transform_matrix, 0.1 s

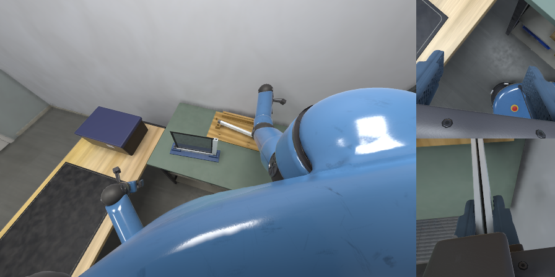R 453 -669 970, -24 -34 -91, 81 -58 0, 20. L 409 260 963, 41 6 -91, -21 -96 -16, 94. Base. Head -26 60. Camera 90 -30 1720, 45 -22 -87, -44 -90 0
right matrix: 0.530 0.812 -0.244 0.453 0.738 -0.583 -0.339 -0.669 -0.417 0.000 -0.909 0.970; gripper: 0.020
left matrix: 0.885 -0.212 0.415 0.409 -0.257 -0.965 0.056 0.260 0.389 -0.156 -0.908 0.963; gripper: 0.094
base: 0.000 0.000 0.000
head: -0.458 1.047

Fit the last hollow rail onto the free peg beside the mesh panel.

right matrix: 0.530 0.812 -0.243 0.453 0.739 -0.583 -0.337 -0.669 -0.415 -0.001 -0.910 0.984; gripper: 0.000
left matrix: 0.885 -0.212 0.415 0.409 -0.257 -0.965 0.055 0.260 0.389 -0.156 -0.908 0.963
